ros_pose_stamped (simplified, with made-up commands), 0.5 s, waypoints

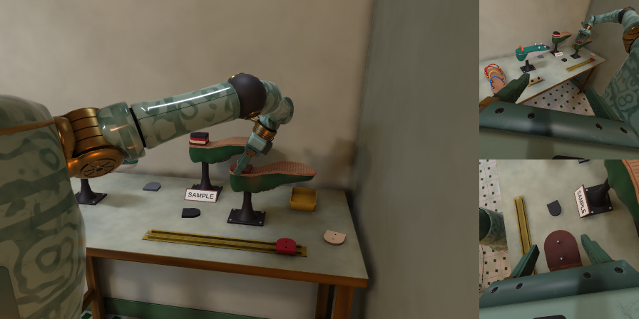R 261 -707 183, 37 35 -86, 70 -71 2, 82. L 405 95 346, 6 -94 -33, -100 -4 -7, 110. Base. Camera -555 -99 576, 75 -56 -34, -59 -81 2
right_pose: {position: {x: 0.2608, y: -0.7071, z: 0.1827}, orientation: {x: -0.891, y: -0.369, z: -0.246, w: 0.092}}
right_gripper: {position: 0.0824}
left_pose: {position: {x: 0.4051, y: 0.0953, z: 0.3462}, orientation: {x: 0.574, y: -0.579, z: 0.435, w: 0.381}}
left_gripper: {position: 0.1100}
base: {forward: 0.0000, left: 0.0000, turn_left: 0.000}

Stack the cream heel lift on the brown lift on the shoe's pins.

right_pose: {position: {x: 0.2502, y: -0.7138, z: 0.2179}, orientation: {x: -0.904, y: -0.337, z: -0.249, w: 0.084}}
left_pose: {position: {x: 0.4051, y: 0.0955, z: 0.3462}, orientation: {x: 0.574, y: -0.580, z: 0.435, w: 0.381}}
